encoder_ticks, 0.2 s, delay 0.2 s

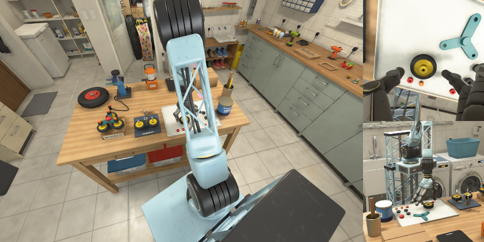R joints 11 33 -18 119 20 31 51, 567 -252 948, 0 0 -100, -8 -100 0, 93, tips 0 -60 176, 30 125 157, 0 57 178, -30 123 159. Torso joints 563. Camera 3 160 1711, 54 -37 -76, -56 -83 0
2179,2425,1840,3397,2273,2401,2625,93,0,-60,176,30,125,157,0,57,178,-30,123,159,563

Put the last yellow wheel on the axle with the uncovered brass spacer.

2194,2457,1860,3399,2291,2365,2609,94,0,-59,176,30,125,157,0,57,178,-30,126,156,563
